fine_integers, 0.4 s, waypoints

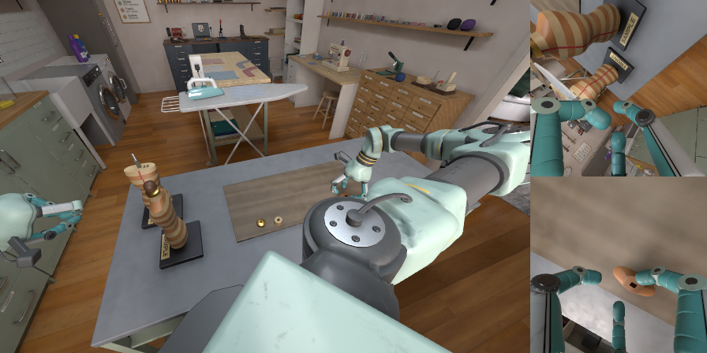R 75 -671 47, 17 17 -97, -71 -67 -24, 51, tips 0 -34 135, 29 17 134, -29 17 134. L 561 -74 243, 24 -59 -77, -29 71 -64, 9, tips 0 0 147, 17 -9 108, -16 -10 108. Base. Head -59 42. Camera 66 -75 599, 38 -63 -67, -85 -52 0
7545,-67070,4688,-26765,11515,-1354,5141,0,-3386,13472,2940,1693,13435,-2874,1688,13422,56122,-7444,24288,-5412,27857,-10102,937,0,-9,14685,1664,-944,10844,-1625,-951,10788,0,0,0,-10255,7352

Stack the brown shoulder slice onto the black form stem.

7454,-67568,1133,-26943,11068,-1457,5116,0,-3327,13508,2883,1673,13509,-2884,1692,13414,56149,-7416,24274,-5428,27864,-10123,1029,0,12,14698,1651,-976,10816,-1622,-948,10834,-8,-13,-4,-10249,7352
